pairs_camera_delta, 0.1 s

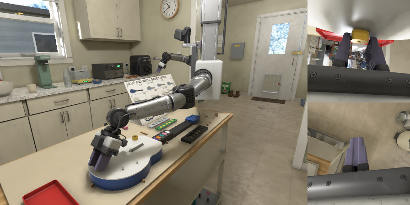R 46 -324 1754, -48 80 35, 16 -31 94, 0. L -195 214 579, -36 91 -21, 76 15 -63, 29. Base. Camera 436, -3 -96 -27

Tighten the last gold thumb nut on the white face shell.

R: position x=+0 y=+0 z=+0 | L: position x=+3 y=-2 z=+9 rotation rx=+0.1 ry=+0.0 rz=+0.0 | base forward=+0 left=+0 turn_left=+0.0
